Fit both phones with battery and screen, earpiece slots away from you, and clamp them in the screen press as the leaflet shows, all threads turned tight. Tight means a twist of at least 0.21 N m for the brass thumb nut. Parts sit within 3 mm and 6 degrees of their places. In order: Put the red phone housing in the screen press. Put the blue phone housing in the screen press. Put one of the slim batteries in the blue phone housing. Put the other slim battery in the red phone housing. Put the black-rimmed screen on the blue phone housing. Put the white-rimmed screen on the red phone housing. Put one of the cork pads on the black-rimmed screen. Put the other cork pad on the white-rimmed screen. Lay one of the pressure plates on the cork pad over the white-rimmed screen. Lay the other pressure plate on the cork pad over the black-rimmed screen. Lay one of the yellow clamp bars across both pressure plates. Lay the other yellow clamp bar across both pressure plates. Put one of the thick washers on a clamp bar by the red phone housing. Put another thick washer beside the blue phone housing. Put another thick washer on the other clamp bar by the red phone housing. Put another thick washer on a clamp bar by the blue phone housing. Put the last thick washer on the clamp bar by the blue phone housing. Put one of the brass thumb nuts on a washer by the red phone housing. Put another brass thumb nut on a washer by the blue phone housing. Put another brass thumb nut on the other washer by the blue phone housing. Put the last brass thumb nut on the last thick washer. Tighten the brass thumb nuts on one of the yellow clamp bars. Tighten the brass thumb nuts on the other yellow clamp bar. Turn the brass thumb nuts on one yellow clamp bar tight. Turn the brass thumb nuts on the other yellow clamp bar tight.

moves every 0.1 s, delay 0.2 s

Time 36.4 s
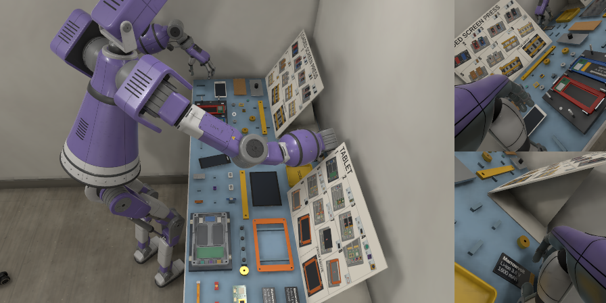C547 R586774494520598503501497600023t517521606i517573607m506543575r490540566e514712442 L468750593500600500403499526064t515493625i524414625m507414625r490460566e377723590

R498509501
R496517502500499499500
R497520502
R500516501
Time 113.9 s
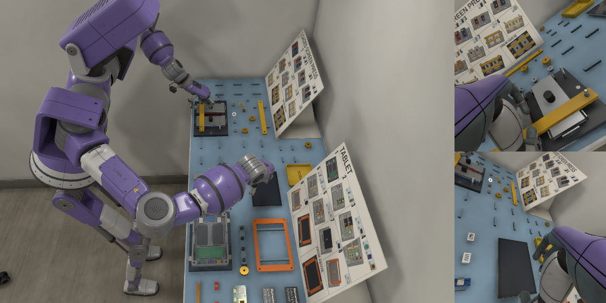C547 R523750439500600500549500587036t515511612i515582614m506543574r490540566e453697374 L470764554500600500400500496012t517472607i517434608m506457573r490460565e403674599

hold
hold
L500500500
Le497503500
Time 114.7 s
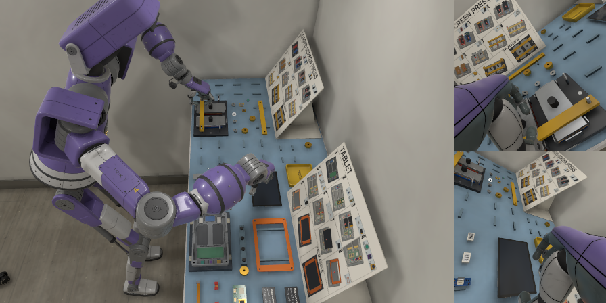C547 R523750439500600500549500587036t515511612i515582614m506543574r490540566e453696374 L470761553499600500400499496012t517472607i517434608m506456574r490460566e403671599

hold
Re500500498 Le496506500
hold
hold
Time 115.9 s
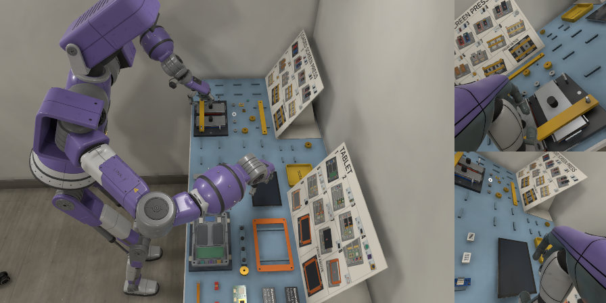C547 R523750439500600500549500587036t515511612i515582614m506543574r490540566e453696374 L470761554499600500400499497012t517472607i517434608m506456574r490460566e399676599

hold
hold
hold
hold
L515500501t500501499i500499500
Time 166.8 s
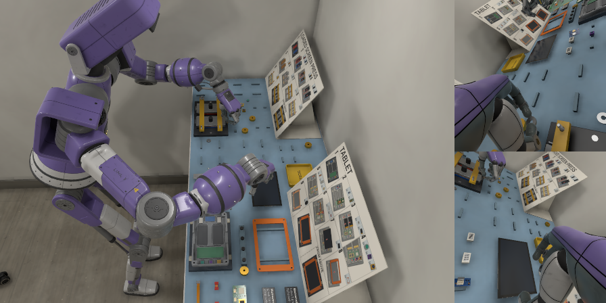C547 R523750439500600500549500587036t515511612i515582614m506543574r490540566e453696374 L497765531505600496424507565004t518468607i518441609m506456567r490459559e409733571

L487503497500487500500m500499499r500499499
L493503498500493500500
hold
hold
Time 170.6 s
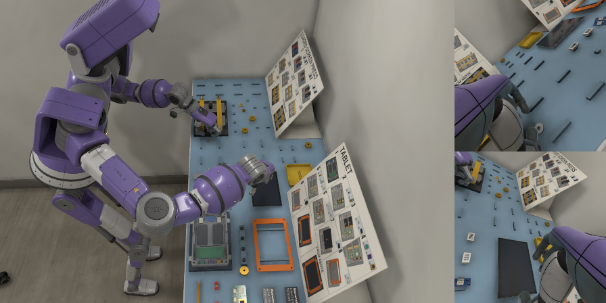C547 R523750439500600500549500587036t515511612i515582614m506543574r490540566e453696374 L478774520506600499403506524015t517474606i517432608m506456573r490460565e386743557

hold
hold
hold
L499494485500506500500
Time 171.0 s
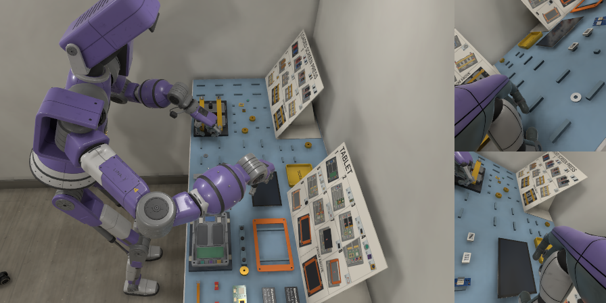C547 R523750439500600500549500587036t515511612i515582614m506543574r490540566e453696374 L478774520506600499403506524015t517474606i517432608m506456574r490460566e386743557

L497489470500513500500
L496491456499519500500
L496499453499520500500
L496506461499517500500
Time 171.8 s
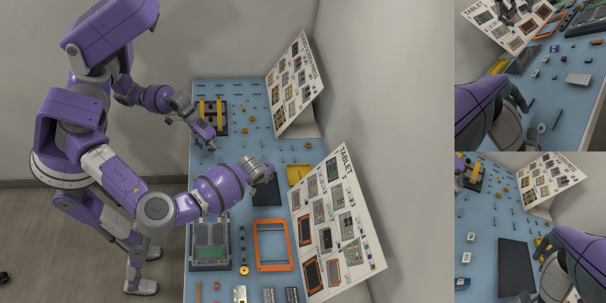C547 R523750439500600500549500587036t515511612i515582614m506543574r490540566e453696374 L476773498505600497416506554015t517474606i517432608m506456574r490460566e395746554

hold
L500502501
L500509503
L501517504
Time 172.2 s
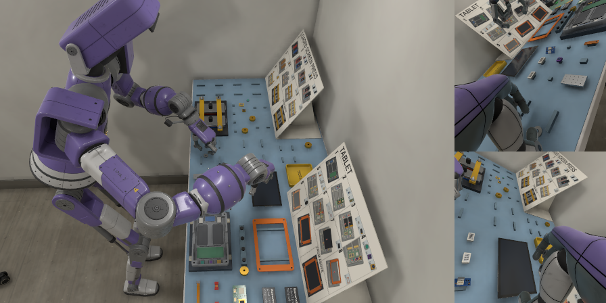C547 R523750439500600500549500587036t515511612i515582614m506543574r490540566e453696374 L476774497505600496416506554015t517474606i517432608m506456574r490460566e395746554

L501519503
L501516502
L500509501
Lt500497500i500503500
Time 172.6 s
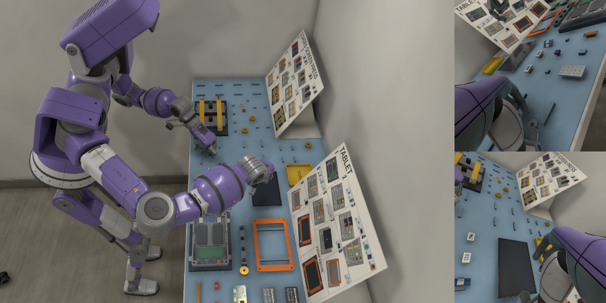C547 R523750439500600500549500587036t515511612i515582614m506543574r490540566e453696374 L476781499505600496416506554015t517474606i517432608m506456574r490460566e393745555

L500502500t500495500i500505500
hold
Li500505500
Li501505500
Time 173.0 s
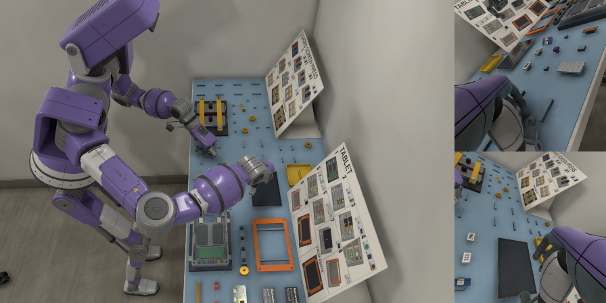C547 R523750439500600500549500587036t515511612i515582614m506543574r490540566e453696374 L476781499505600496416506554010t517471606i518436608m506456574r490460566e393745555

Lt501498500i501505500
Lt501497500i501505500
Lt501496500i499500500
Lt500499500i500501499
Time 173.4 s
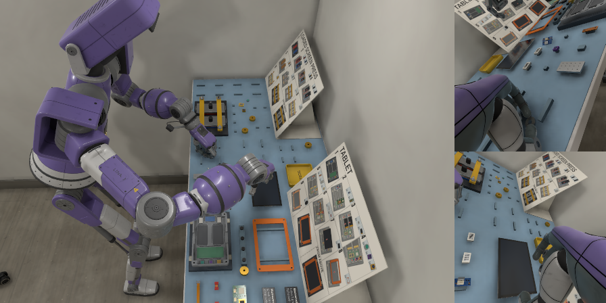C547 R523750439500600500549500587036t515511612i515582614m506543574r490540566e453696374 L476781499505600496416506554006t517470606i519441608m506456574r490460566e393745555

Lt500497499i500504498m500500498r500500498
L500501500t500497498m500500497r500500497
Li501505498m500500497
Lm500500497r500500497
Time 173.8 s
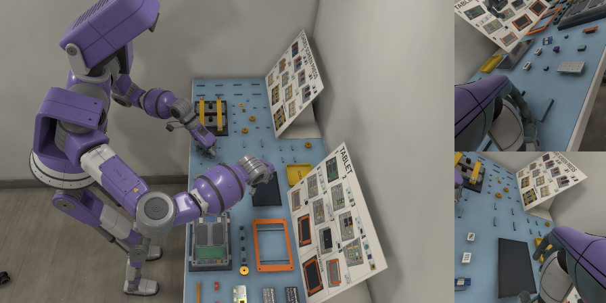C547 R523750439500600500549500587036t515511612i515582614m506543574r490540566e453696374 L476781499505600496416506554005t517468607i518441608m507456573r490460564e393745555

L500500500m500500497r500500497
L500496500m500500497
L500489501m500500497r500500497
L499476504
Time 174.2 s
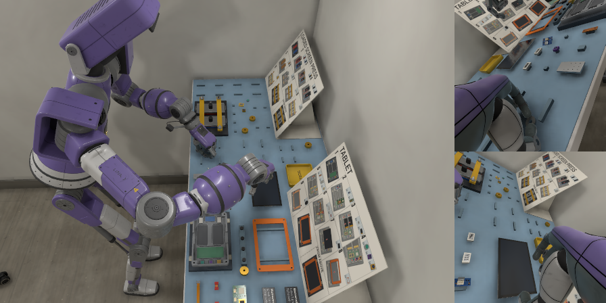C547 R523750439500600500549500587036t515511612i515582614m506543574r490540566e453696374 L476781499505600496416506554005t517468607i518441608m507456569r490460560e393745555

L498466512500499500500m500500497r500499498e505496509
L495470533500497501500e496488523
L493479553501496502500e486478536
L491490558501496503500r499499499e480473537
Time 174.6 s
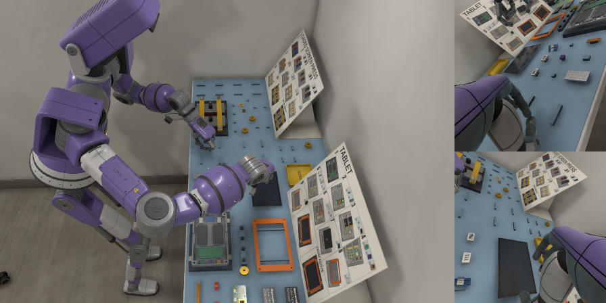C547 R523750439500600500549500587036t515511612i515582614m506543574r490540566e453696374 L475770505505600496415506553005t517468607i518441608m507456565r490459558e393743560

L492494552501496502500
L494497539501497502500
L497498527501498501500
L498499514t500499499i501504499m500500501r500500501
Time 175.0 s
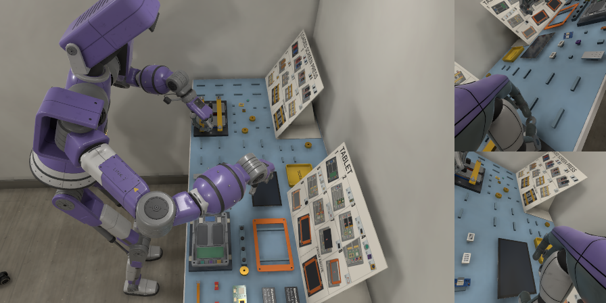C547 R523750439500600500549500587036t515511612i515582614m506543574r490540566e453696374 L472766526502600498413503548005t518468607i518441608m507456565r489458557e386733573

L499500505r501500502
Lm500500502r501501503
Li500504498
L500501500
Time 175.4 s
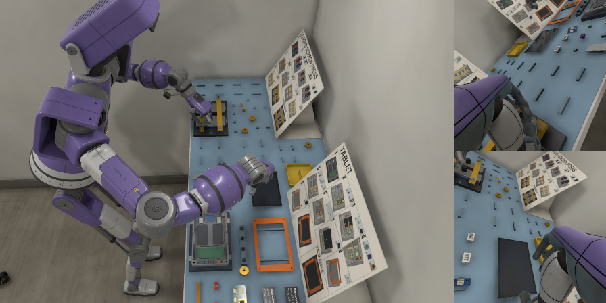C547 R523750439500600500549500587036t515511612i515582614m506543574r490540566e453696374 L472766530502600498412503548005t518468607i519441609m507456566r490458559e384731574

L500503500
L500505500
L500506500499499499500
L500506500
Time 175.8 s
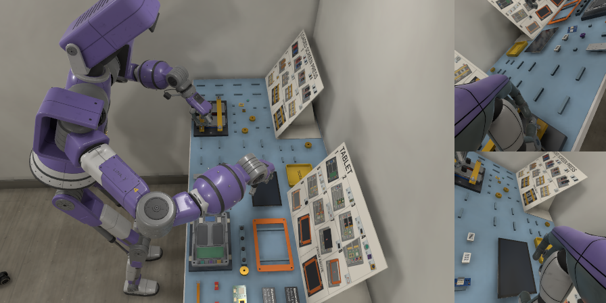C547 R523750439500600500549500587036t515511612i515582614m506543574r490540566e453696374 L472767530502600498412503547005t518468607i518441609m507456567r490459560e384731574

L500506500
L501505500
L501505500
L500505500
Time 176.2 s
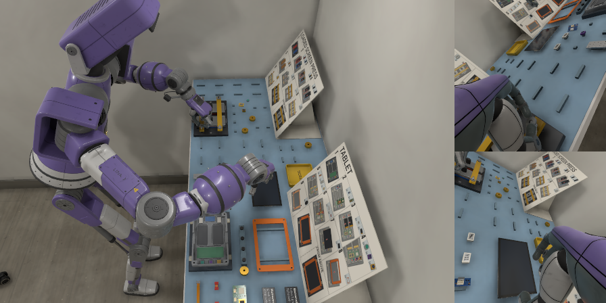C547 R523750439500600500549500587036t515511612i515582614m506543574r490540566e453696374 L472770529503600498412504547005t518468607i518441609m507456567r490459560e383732573

L500506500
L500506500
hold
L500501500
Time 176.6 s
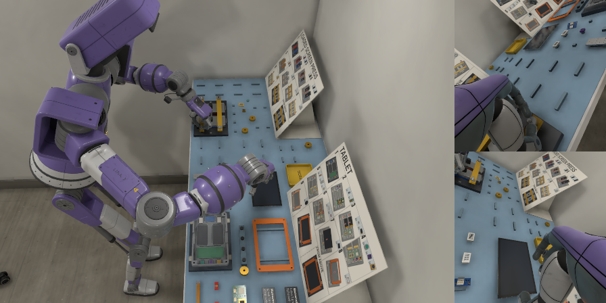C547 R523750439500600500549500587036t515511612i515582614m506543574r490540566e453696374 L472772529503600497412504547005t518468607i518441609m507456567r490459560e382732573

hold
hold
Lt499499499i500502499
Lt500499500i500501500
Lt500501500i500499500
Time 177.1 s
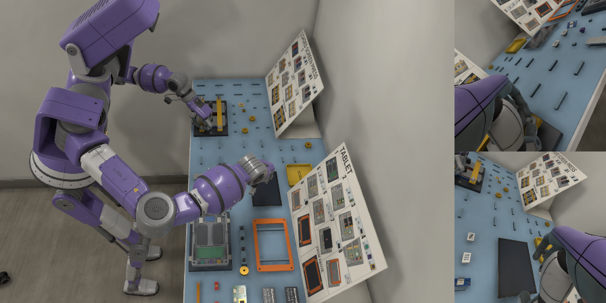C547 R523750439500600500549500587036t515511612i515582614m506543574r490540566e453696374 L472772529503600497412504547005t518468607i518441609m507456567r490459560e382732573

Lt500502500i500498500
Lt500503500i500497500
Lt500504500i499494500m500500502r500500502
Lt500501499i499496499m500501505r500501504
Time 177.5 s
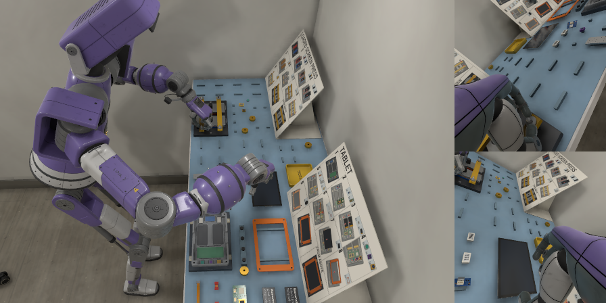C547 R523750439500600500549500587036t515511612i515582614m506543574r490540566e453696374 L472772529503600498412504547007t518470607i518439609m507456567r490459560e382732573

Lm500500505r500501504
L500493500m500500504r500501504
L500481500501500501500t500499500
L500474500502500502500m500500502
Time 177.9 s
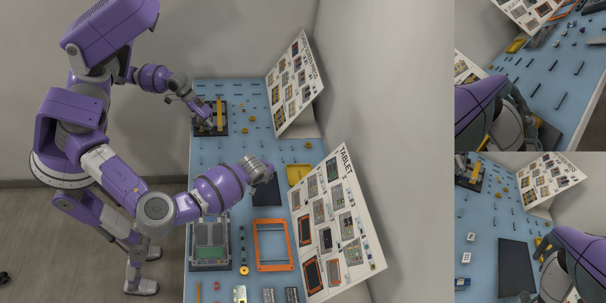C547 R523750439500600500549500587036t515511612i515582614m506543574r490540566e453696374 L472771529503600497412504547010t518471606i517435608m507456572r490460564e382732573

L501474500502500503500
L500483500502500502500
L500491500
hold
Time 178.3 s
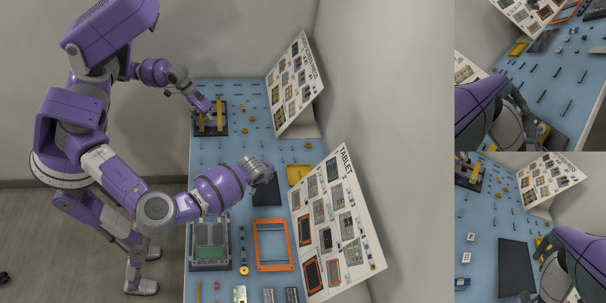C547 R523750439500600500549500587036t515511612i515582614m506543574r490540566e453696374 L472762530500600500412500547010t518471606i517435608m507456574r490460566e387730576

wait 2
Lt500501501i500499502
Lt500507509i499491511m499499510
Lt500518517i501476517m498486535
Lt499532516i504466513m499464547
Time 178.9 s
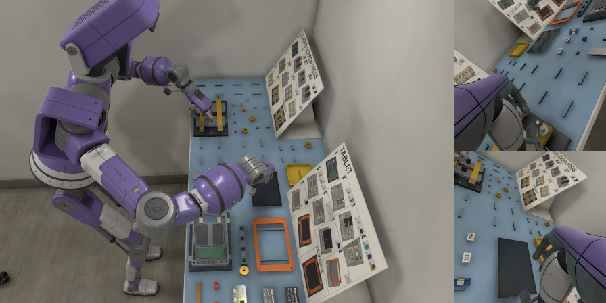C547 R523750439500600500549500587036t515511612i515582614m506543574r490540566e453696374 L472761530500600501412500547013t518473609i517432612m506457577r490460566e388730576

Lt498531508i504473505m501443537
Lt498522500i505487500m502457516
Lt498510498i504494499m501474502
Lm500488499
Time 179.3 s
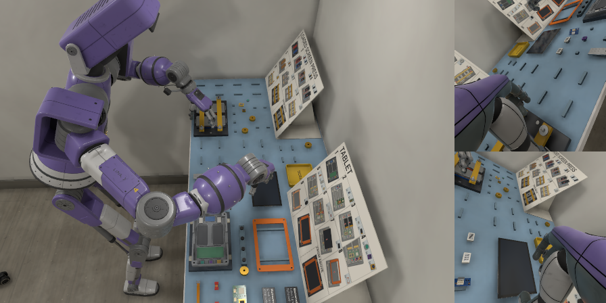C547 R523750439500600500549500587036t515511612i515582614m506543574r490540566e453696374 L472761530500600501412500547092t516508624i521397625m506405626r490460566e388730576

hold
L506500500500496500500t500494501i500506501m500508500
L518501501500489500500t500489501i500512501m500512500
L531501501500480500500t500488501m500512500
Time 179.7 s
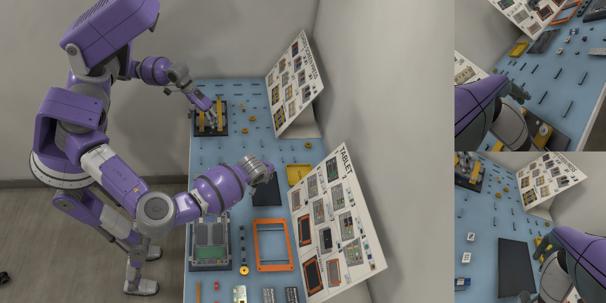C547 R523750439500600500549500587036t515511612i515582614m506543574r490540566e453696374 L473761530500600501411500545096t515510624i524397625m506396625r490460566e388730576

L542501502500472500500t500488500i500506499m500511500
L548501502500468500500t500489500i500506499m500512500
L550501502500467500500t500488500i500509499m500512500
L549501502500467500500t500489500i500510500m500512500
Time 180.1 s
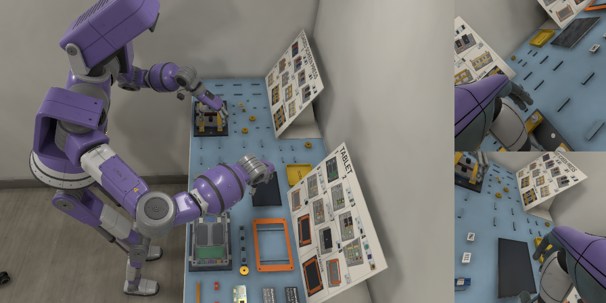C547 R523750439500600500549500587036t515511612i515582614m506543574r490540566e453696374 L488762530499600500401499511068t515494625i524410626m506413625r490460566e401739565

L550501502500467500500t500490500i500511500m500505500
L547503502501469499500t500498500i500505500m500505500
L541506502501472499500t500498500i500505500m500503500
L531511502501479499500t500501500i500501500m501500500
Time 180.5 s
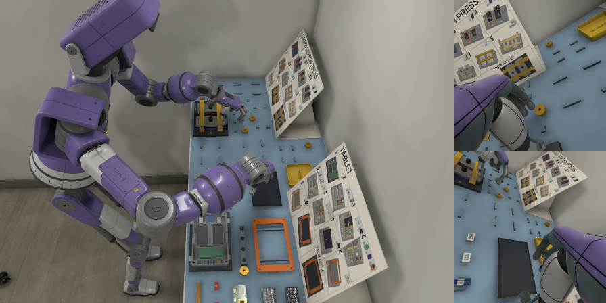C547 R523750439500600500549500587036t515511612i515582614m506543574r490540566e453696374 L508763531499600499406499467045t515483625i524422626m506423625r490460566e421744549

L519516501501487500500t500496500i500503500m500501500r500500499
L508516501501494500500t500498500r500499500
L502509501t500498500
Lt500493499i500504499m500504499r500500499
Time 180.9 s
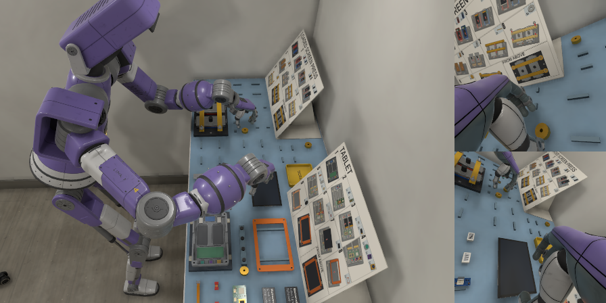C547 R523750439500600500549500587036t515511612i515582614m506543574r490540566e453696374 L517768531499600500415499448041t515481625i524425626m506425625r490460565e428743541

L500500500500500499500t500499500i500501500m500501500r500500501
Lm500499500
L500505500r500500501
L499513501m500499500
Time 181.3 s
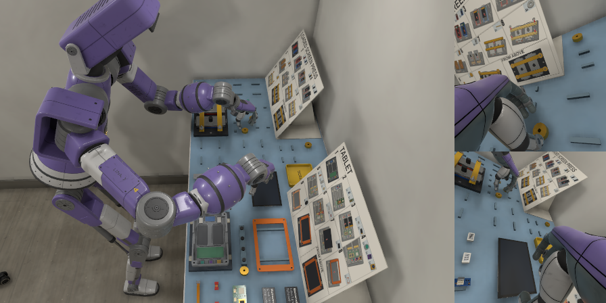C547 R523750439500600500549500587036t515511612i515582614m506543574r490540566e453696374 L517769531500600500415500448037t515479624i524426625m506427625r490460566e427743541

L499519502500499500500
L499518501
L500512500
hold
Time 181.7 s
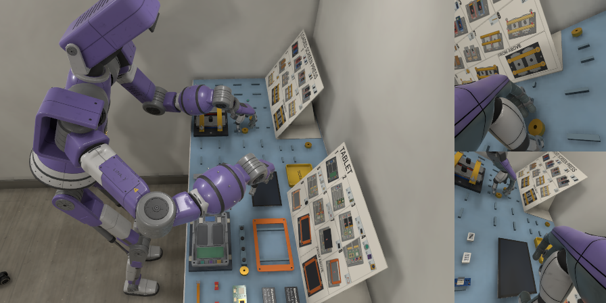C547 R523750439500600500549500587036t515511612i515582614m506543574r490540566e453696374 L517775532500600500415500447039t515480625i524426625m506426625r490460566e425744540

L500502500t500494500i500506500m500505500
Lt500488500i500511500m500511500
Li500511500m500512500
Lt500496499i500502500m500502500r500500499
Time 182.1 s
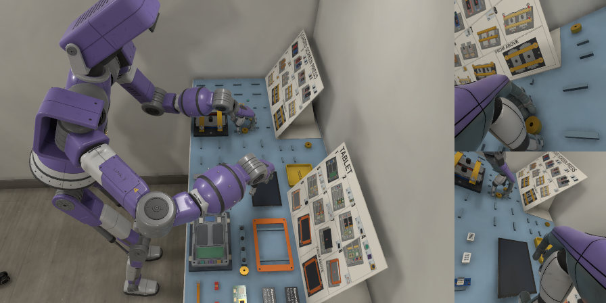C547 R523750439500600500549500587036t515511612i515582614m506543574r490540566e453696374 L516776532500600500415500447028t515475625i524432626m506431625r490460566e425745540

Lt500493498i499502499m500501499r500500497
Lt501489496i499503498m500502497
Lt501490497m500504498r500500497
Lt501490497i500506498m500507498r500500497
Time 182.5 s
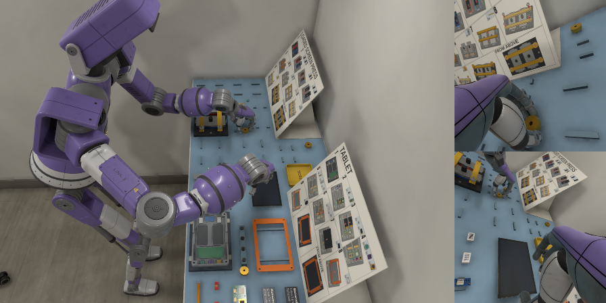C547 R523750439500600500549500587036t515511612i515582614m506543574r490540566e453696374 L516776532500600500415500447022t515471624i523434625m506433625r490460564e425745540

hold
Lr500500497
Lr500500497
L500494500
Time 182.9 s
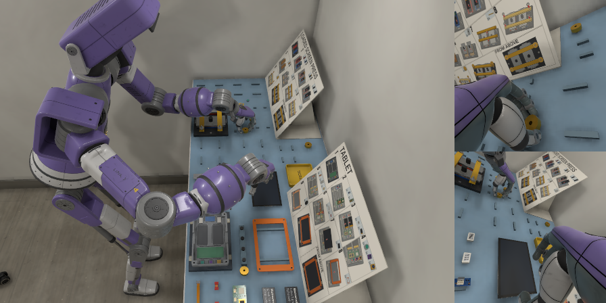C547 R523750439500600500549500587036t515511612i515582614m506543574r490540566e453696374 L516776532500600500415500447021t515470624i524435625m507434625r490460561e425745540

L500483500t501490498i499505499r500499497
L495469505500499499500
L485460514500498500500
L472465526500496500500m499505498r499499499
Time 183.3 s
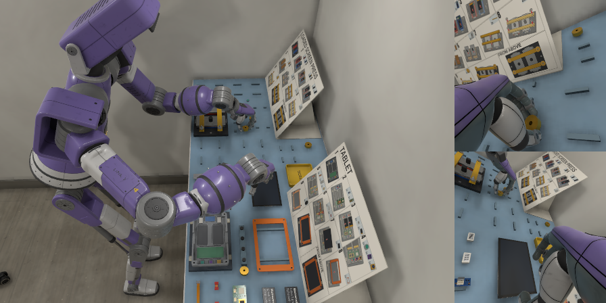C547 R523750439500600500549500587036t515511612i515582614m506543574r490540566e453696374 L516770532500600500416500447021t515471624i524435625m507434625r490459557e426744541

L459480539500494500500
L450495547500492501500
L446499550500491501500e450501529
L446500549500491501500
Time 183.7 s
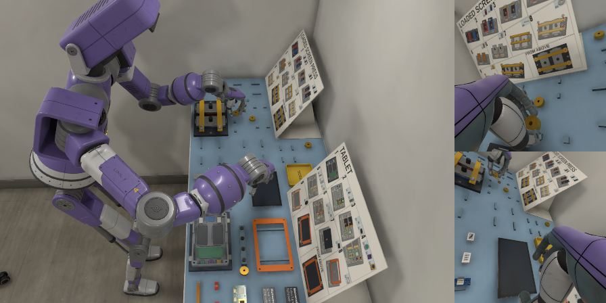C547 R523750439500600500549500587036t515511612i515582614m506543574r490540566e453696374 L501760546501600500420501440021t515471624i524435625m506434625r489458556e415745549

L448501548500492501500
L451501546500492501500
L456501541501493501500
L466502531501495501500
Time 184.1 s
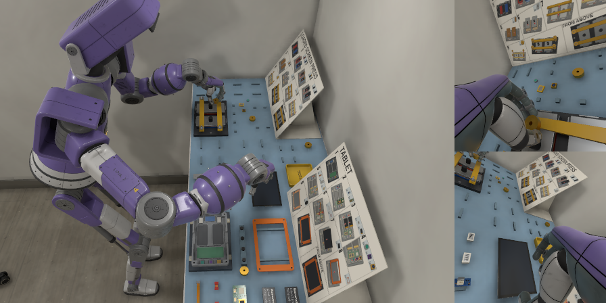C547 R523750439500600500549500587036t515511612i515582614m506543574r490540566e453696374 L480760566501600499427500431021t515471624i524435625m506434625r489458556e394743558

L475504523501496501500
L486504514500497500500
L494502506
hold
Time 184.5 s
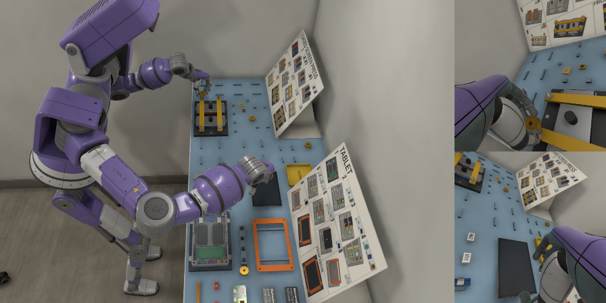C547 R523750439500600500549500587036t515511612i515582614m506543574r490540566e453696374 L469761576500600500432500427021t515471624i524435625m506434625r489458556e382741560

hold
L500500500
L500501500
L501503500501500501500
L502505500
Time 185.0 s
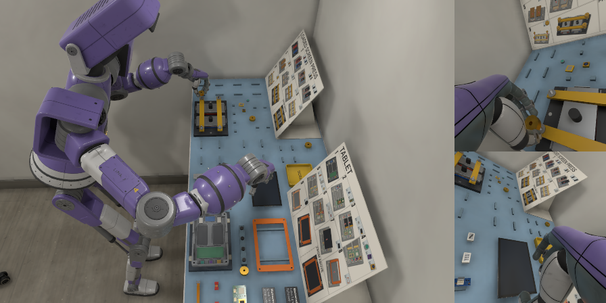C547 R523750439500600500549500587036t515511612i515582614m506543574r490540566e453696374 L469762576500600500432500427021t515471624i524435625m506434625r489458556e382741559

L502505500
L501505500
L500505500
L499505500
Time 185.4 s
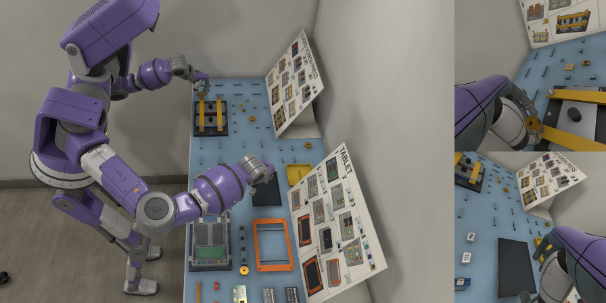C547 R523750439500600500549500587036t515511612i515582614m506543574r490540566e453696374 L470764576499600501432500427021t515471624i524435625m506434625r489458556e382742559

L500505500
L500504500
hold
hold
